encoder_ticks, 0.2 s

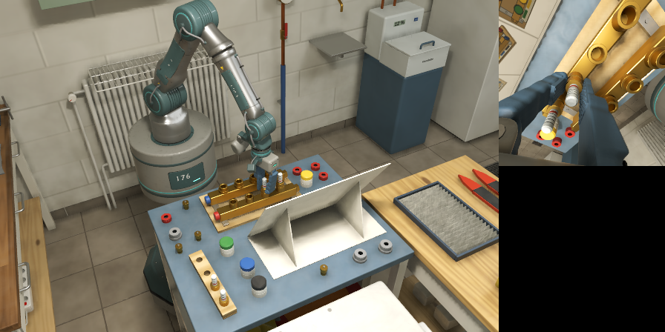R joints -23 28 118 -1 34 -86, 463 185 952, -1 -1 -100, -94 -34 1, 26. Torso joints 226. Base. Camera 1512 -313 1973, -72 31 -63, 43 90 -5
1782,2370,3388,2042,2438,1069,26,226,0,0,2048

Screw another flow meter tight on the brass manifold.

1775,2369,3388,2041,2433,1373,15,226,0,0,2048
